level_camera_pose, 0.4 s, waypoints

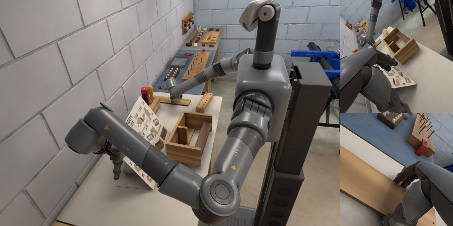R -37 876 1441, -5 100 4, 35 -2 94, 69, tips 16 4 124, 27 89 125, 6 90 124, -16 90 121. L -188 550 525, 0 100 1, -45 1 -89, 96, tips 17 12 122, 29 -105 124, 6 -106 125, -18 -106 121. Base. Camera 892, -5 57 82, 100 8 0
R491719610495600504535498594069t500500500i500500500m500500500r500500500 L453638381500600501455501411096t500500500i500500500m500500500r500500500 B500500500

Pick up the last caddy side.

R491720610495600504535498594054t502534496i499481499m500490499r501496500 L454636384497600505453503412096r500501500
